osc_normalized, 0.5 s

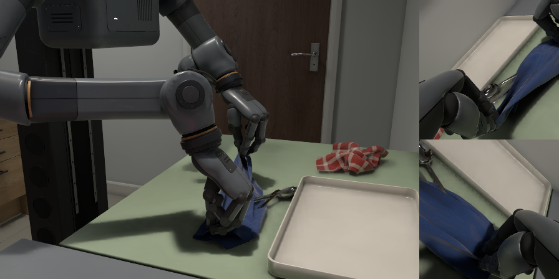R 439 -269 24, -28 -1 -96, 96 5 -28, 0, tips 17 39 124, 24 52 125, 6 48 123, -14 43 56. L 413 -34 85, -4 0 -100, -96 27 4, 0, tips 13 -40 124, 24 -49 125, 6 -49 124, -14 -43 56. Base. Camera 651 -835 333, -36 90 -26, 93 37 0

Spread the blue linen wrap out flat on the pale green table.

[0.000, 0.000, 0.000, 0.000, 0.000, 0.000, 0.20, -0.036, -0.329, 0.107, 0.025, 0.249, 0.048, 0.000, 0.229, 0.058, 0.001, -0.018, 0.061, 0.000, 0.000, 0.000, 0.000, 0.000, 0.000, 1.00, 0.000, 0.000, 0.000, 0.000, 0.000, 0.000, 0.000, 0.000, 0.000, 0.000, 0.000, 0.000, 0.000, 0.000, 0.000]
